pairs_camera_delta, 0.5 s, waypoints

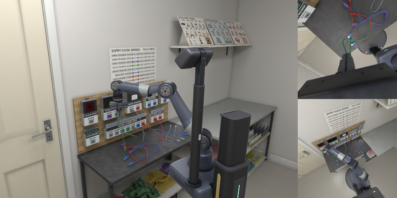R -195 134 1434, 5 99 15, 93 -10 35, 2. Base. Camera 820, 0 -96 -27

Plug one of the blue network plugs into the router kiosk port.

position x=-7 y=+11 z=-4 rotation rx=-0.5 ry=+2.4 rz=+0.8 grip=-2 | base forward=+0 left=+0 turn_left=+0.0
